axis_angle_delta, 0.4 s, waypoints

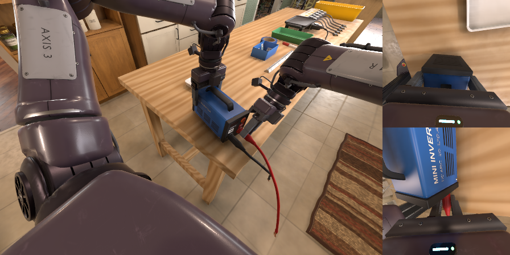R 459 89 40, -48 20 -85, 81 -28 -52, 21. L 496 279 72, 0 0 -100, 95 -33 0, 90. Camera 116 50 424, 50 40 -77, 62 -78 0

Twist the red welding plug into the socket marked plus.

right position: 0.0 0.1 -0.3; rotation: 0.31 0.95 0.00 18.3; gripper: 0.0
left position: 0.0 -0.1 0.0; rotation: -0.11 -0.45 0.89 0.5; gripper: 6.0
